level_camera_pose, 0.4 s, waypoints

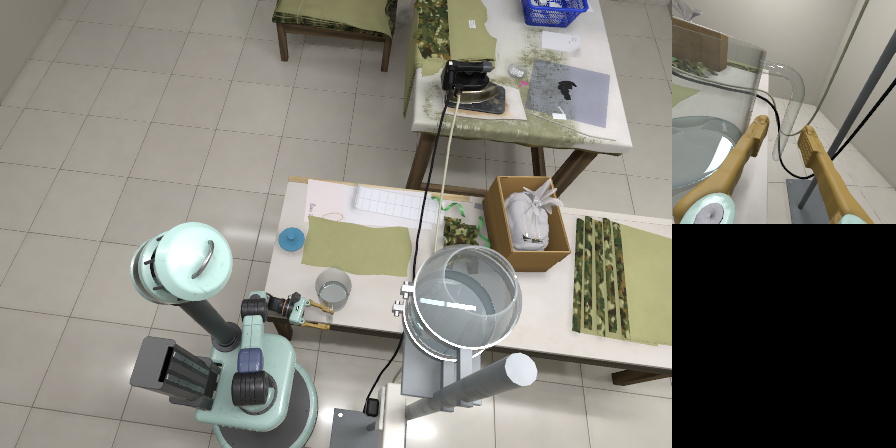R -14 1418 369, 96 4 -26, -26 0 -97, 38. Camera 1486, 1 89 46, 100 -1 0
R497854342596504474474500403038

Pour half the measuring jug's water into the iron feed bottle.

R497854342596504474474500403000
